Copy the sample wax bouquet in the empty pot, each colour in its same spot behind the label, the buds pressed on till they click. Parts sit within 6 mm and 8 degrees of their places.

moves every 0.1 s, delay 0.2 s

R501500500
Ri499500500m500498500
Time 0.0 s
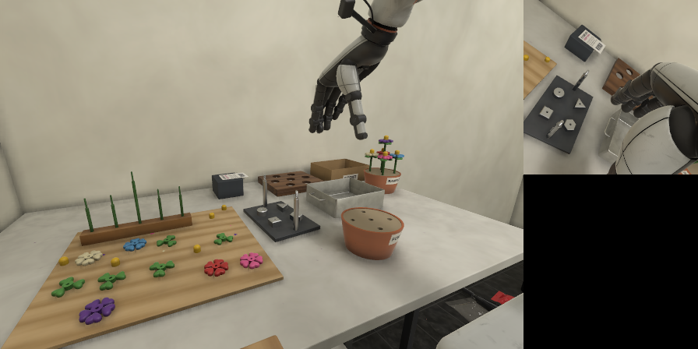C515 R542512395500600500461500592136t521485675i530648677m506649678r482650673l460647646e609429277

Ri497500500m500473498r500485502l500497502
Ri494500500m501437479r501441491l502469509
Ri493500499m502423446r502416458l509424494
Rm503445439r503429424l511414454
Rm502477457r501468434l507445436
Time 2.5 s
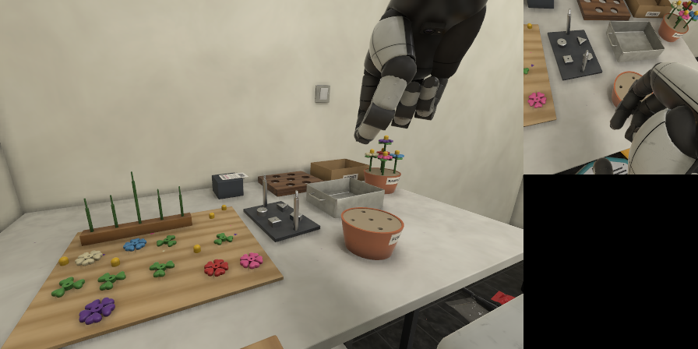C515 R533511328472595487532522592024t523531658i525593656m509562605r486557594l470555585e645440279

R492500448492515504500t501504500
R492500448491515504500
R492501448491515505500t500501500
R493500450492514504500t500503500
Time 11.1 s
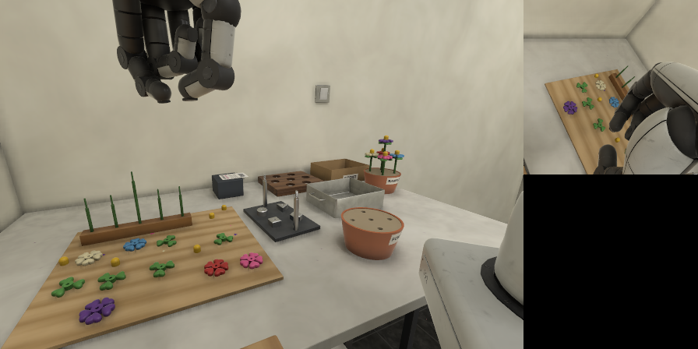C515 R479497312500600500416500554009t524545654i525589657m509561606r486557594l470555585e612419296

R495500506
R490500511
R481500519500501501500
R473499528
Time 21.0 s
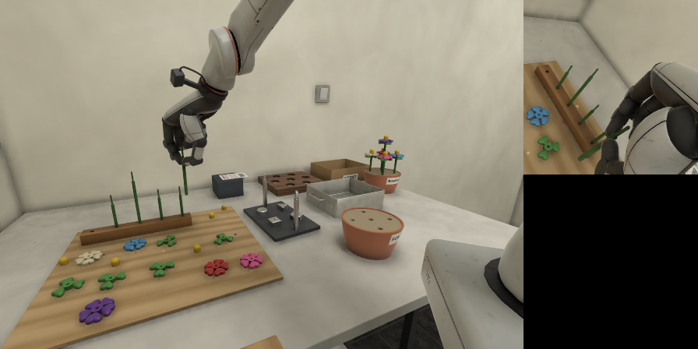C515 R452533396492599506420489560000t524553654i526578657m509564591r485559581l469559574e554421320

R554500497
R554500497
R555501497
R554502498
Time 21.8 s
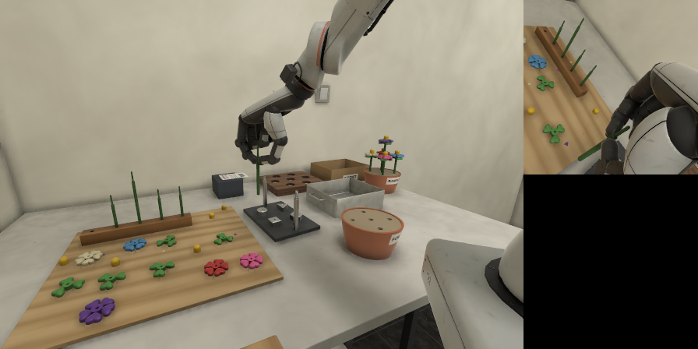C515 R499533394492600506420490559000t524553654i526578657m509564591r485559581l469559574e577414304

R553502497
R554501497
R553501497
R553502497
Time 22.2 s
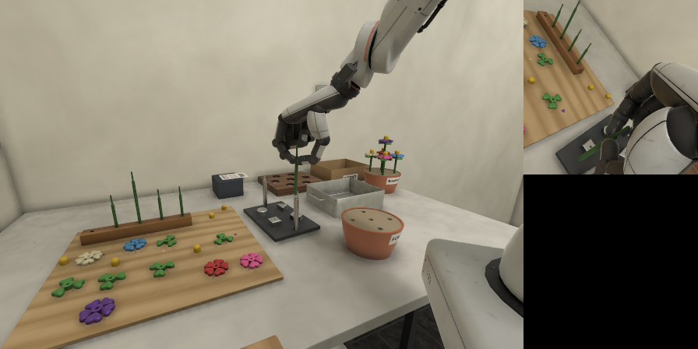C515 R522533393492600506419490558000t524553654i526578657m509564591r485559581l469559574e582414295

R554502497
R553502497
R554503498498499498500
R553506498
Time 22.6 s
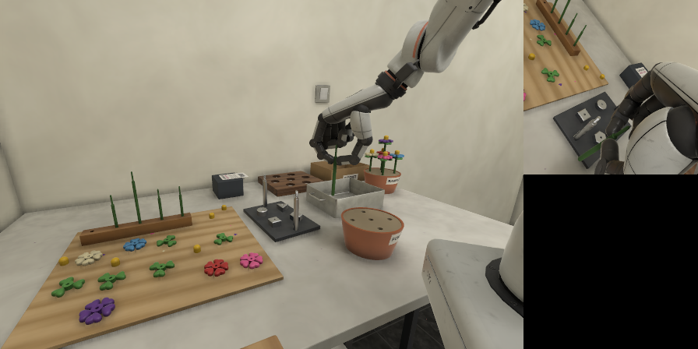C515 R546533392492599506419490558000t524553654i526578657m509564591r485559581l469559574e582414289

R552509498
R548512497
R541514498
R529513499
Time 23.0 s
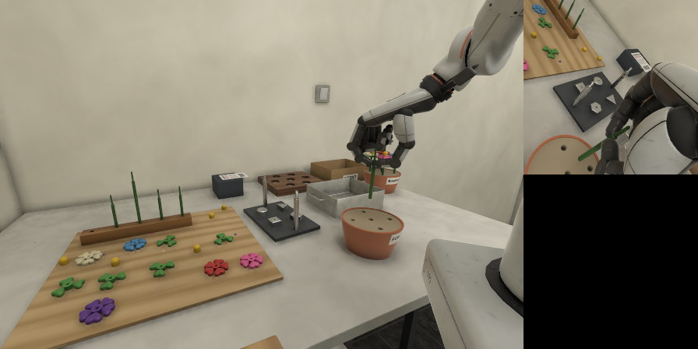C515 R568536392492600506419490558000t524553654i526578657m509564591r485559581l469559574e580414293

R517509499
R507505499
hold
hold
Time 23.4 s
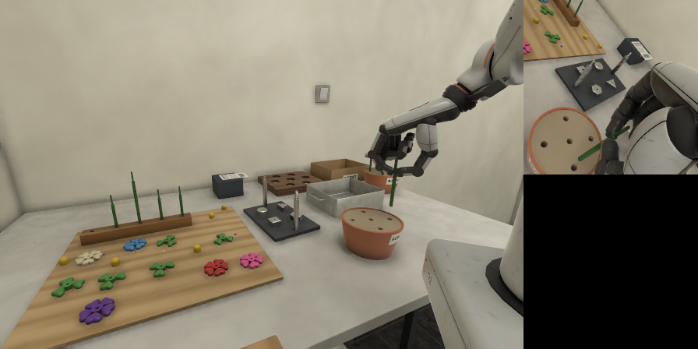C515 R579541391493600505419491558000t524553654i526578657m509564591r485559581l469559574e583414300

R500499500
R500500500
R501504501t502504499i500497499r500501500
R501509502501500500500
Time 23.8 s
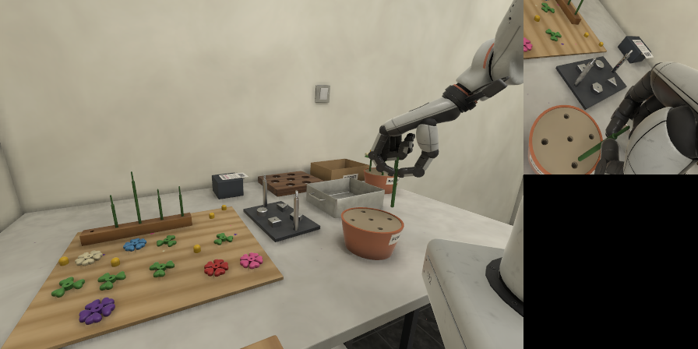C515 R580541391494600504419492558000t524553654i526578657m509564591r485559581l469559574e583414300

R501514502502500500500
R501517501
R501515501501500500500
R500511500
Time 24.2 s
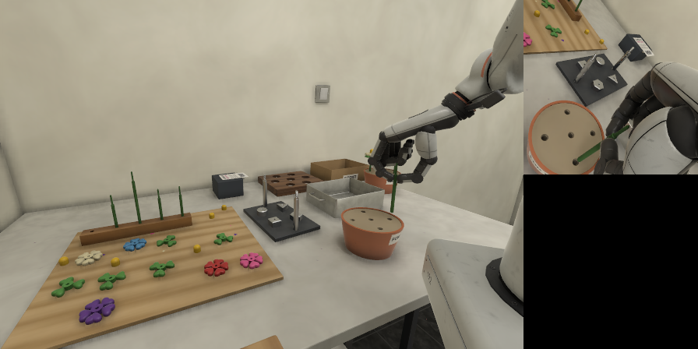C515 R580547392493600506419491558000t525553654i526578657m509564591r486560582l469559574e585414305

R500508500
R500506500
R500504500
hold
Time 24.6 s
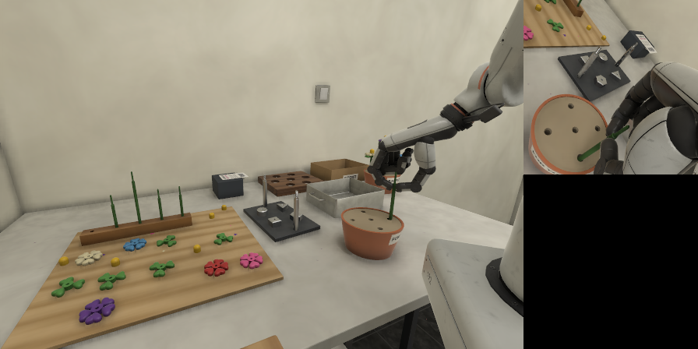C515 R580551393493600506419491558000t525553654i526578657m509564591r486560582l469559574e587415309

hold
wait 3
R498500500
hold
hold
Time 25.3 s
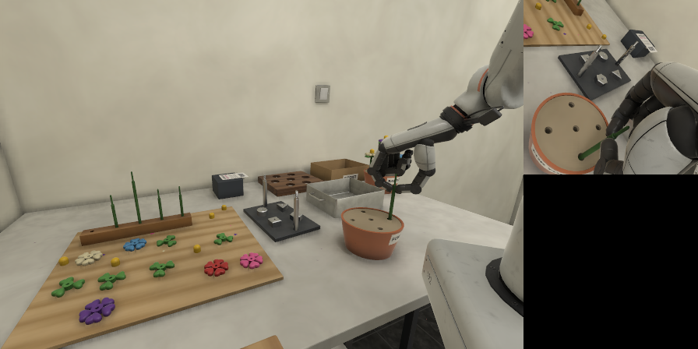C515 R581551393493600506419491558000t526553654i526578657m509564591r486560582l469559574e587415309

hold
R500503499
R500507499
R499512500
R499514500
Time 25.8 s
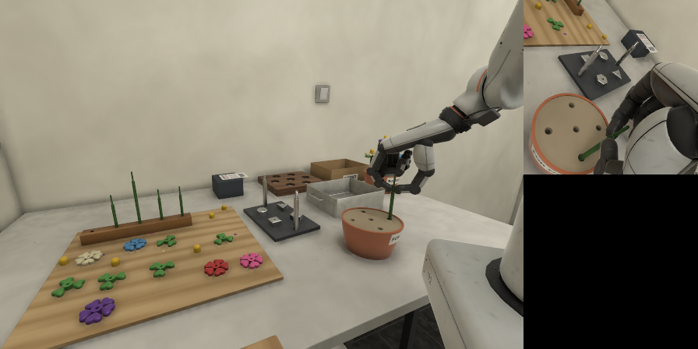C515 R580552393494600506419491558000t526553654i526578657m509564591r486560582l469559574e587415310

R499512499
R500508499t500503499
Rt500501500i500499500
Rt500499500i500501500
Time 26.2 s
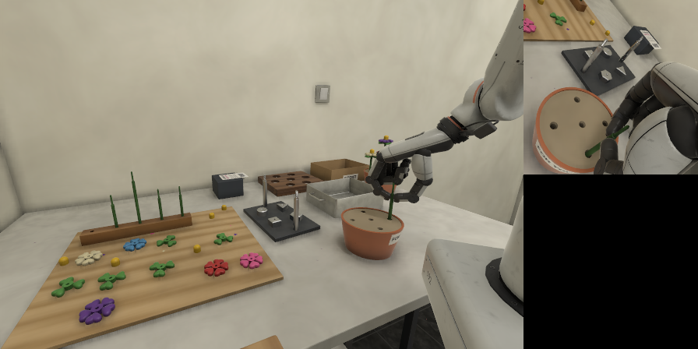C515 R580557393493600506419491557000t526553654i526578657m509564591r486560582l469559574e589416315

Rt500499500
Rt500498500i500502500
Rt501497500i500503500
Rt500494500i499507500m500499502r500499502l500499502
Rt500493500i499508499m500499507r500500504l501497504
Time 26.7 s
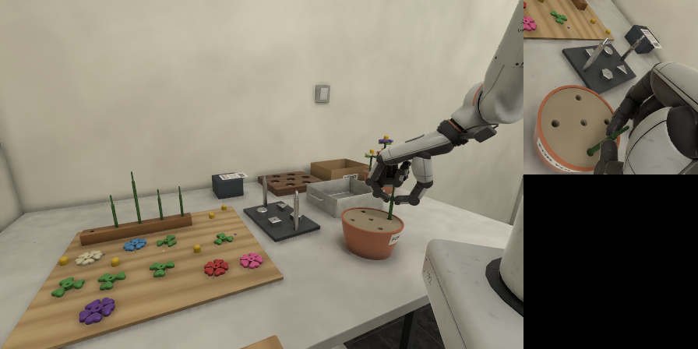C515 R580558393493600506419491558000t525552655i526580657m509564591r486560582l469559574e590416315

Rt499496500m500498510r500500505l500499503
Rm500500508r500500505l500500502
Rm500500503r500500505l500500502
Rm499500503r500500503l501500503
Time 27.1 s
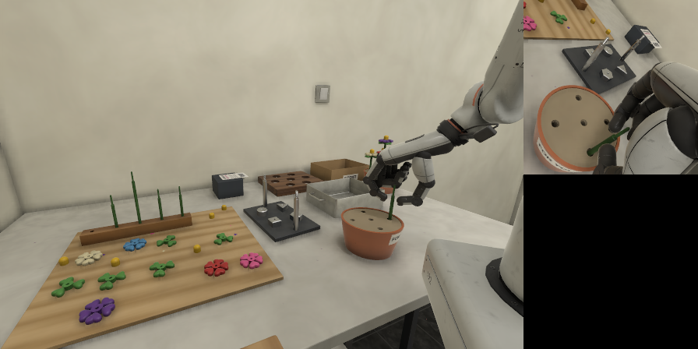C515 R580558393494600506419491558009t525545655i525588657m509562598r486560585l469557578e590416315

Rm499500503r500500503
Rr500499502l500500502
Rm500500502r500499502l500500502
Rl500500502
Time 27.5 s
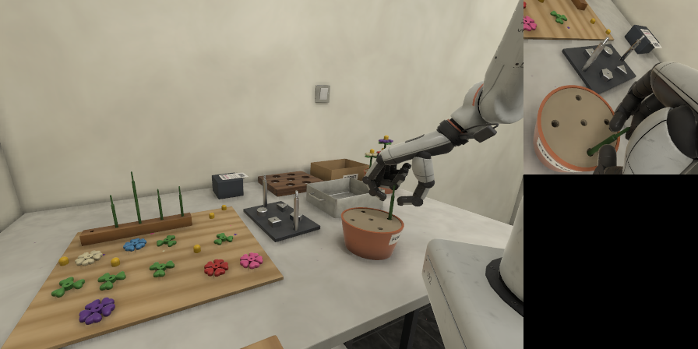C515 R580558393494600506419491558009t525545655i525589657m509562604r486559591l469557581e590416315

Rr500499502l501500502
Rl501499501
R499494500r500499501l501499501
R499486500
R500474499l500499501
R497467500
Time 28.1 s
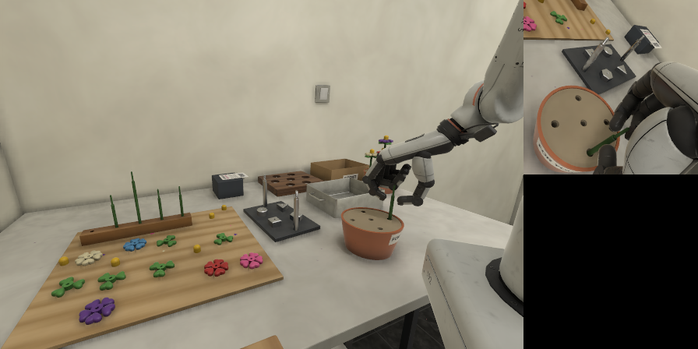C515 R580557393493600506419491558009t525545655i525589657m509561605r486558594l470556584e589416315

R482471504500498500500
R466480508499497500500
R455490511499496500500
R451497512500495501500
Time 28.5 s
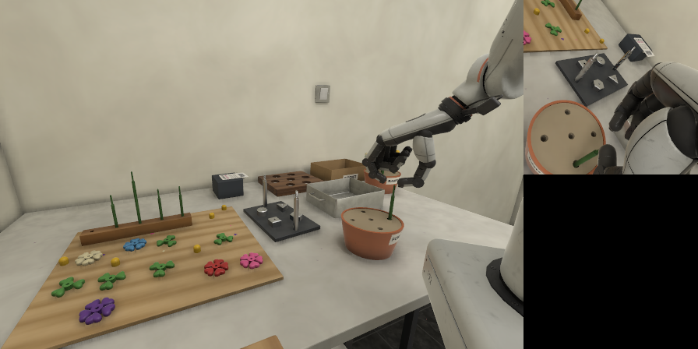C515 R577545393494600507418491557009t525545655i525589657m509561605r486557594l469555585e584414304

R449500512500495501500
R448499512501495501500
R447499512501495501500
R448500512501495502500
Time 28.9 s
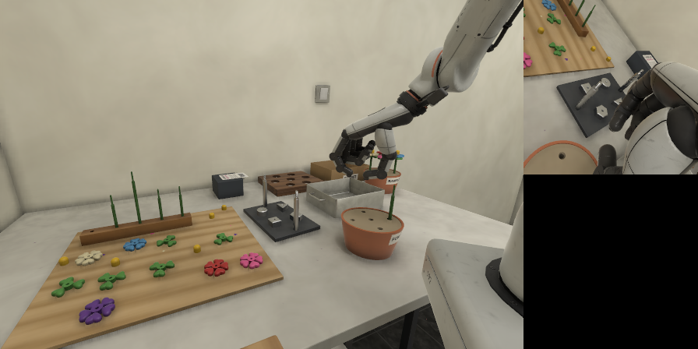C515 R556543398494600505414493551009t525545655i525589657m509561605r486557594l469555585e582414305

R448500512501495502500
R449499512501495502500
R449499512501495502500
R448499512501495501500
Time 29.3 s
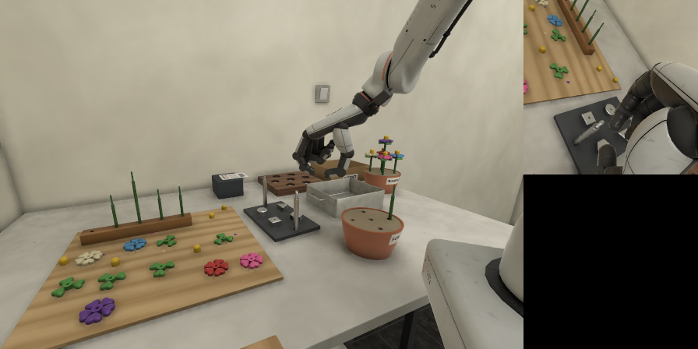C515 R533543402494600504411493544009t525545655i525589657m509561605r486557594l469555585e579415312

R448499511501495501500
R448500512501495502500
R449500512501496502500
R449499512501496502500
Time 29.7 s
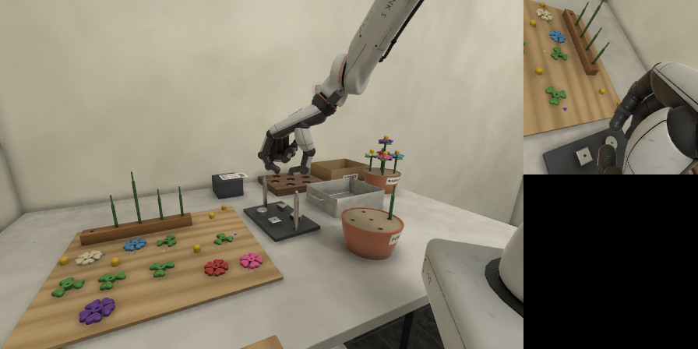C515 R511543407495600503407494537009t525545655i525589657m509561605r486557594l469555585e573418321

R449499511501495502500
R449499512501495502500
R449499512501495501500
R448499512501495501500
